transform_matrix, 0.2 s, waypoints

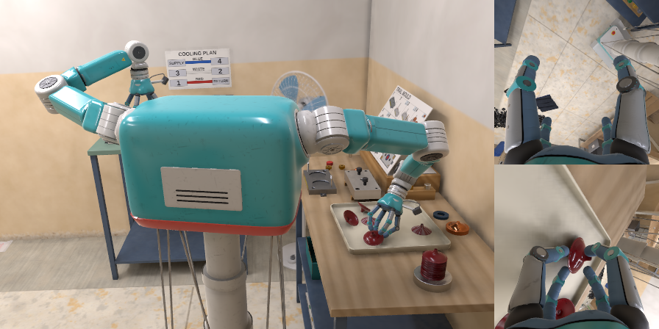R 305 -436 36, -52 40 -75, -3 87 49, 35, tips 0 -24 123, 25 0 123, 0 24 123, -24 0 123. L 368 356 398, 0 0 -100, 0 -100 0, 126, tips 0 73 123, 73 0 123, 0 -73 123, -73 0 123. Base. Camera -1036 -324 796, 91 21 -37, 21 -98 -5
right matrix: -0.852 -0.026 -0.523 0.305 -0.274 0.874 0.402 -0.436 0.447 0.485 -0.752 0.036; gripper: 0.035; thumb: 0.000 -0.024 0.123; index: 0.025 0.000 0.123; middle: 0.000 0.024 0.123; ring: -0.024 0.000 0.123
left matrix: 1.000 0.000 -0.002 0.368 0.000 -1.000 0.000 0.356 -0.002 0.000 -1.000 0.398; gripper: 0.126; thumb: 0.000 0.073 0.123; index: 0.073 0.000 0.123; middle: 0.000 -0.073 0.123; ring: -0.073 0.000 0.123
base: 0.000 0.000 0.000

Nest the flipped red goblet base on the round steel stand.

right matrix: -0.900 -0.078 -0.430 0.316 -0.237 0.914 0.329 -0.446 0.367 0.398 -0.841 0.029; gripper: 0.030; thumb: 0.000 -0.023 0.123; index: 0.024 0.000 0.123; middle: 0.000 0.025 0.123; ring: -0.025 0.000 0.123
left matrix: 1.000 0.000 -0.001 0.368 0.000 -1.000 0.000 0.356 -0.001 0.000 -1.000 0.398
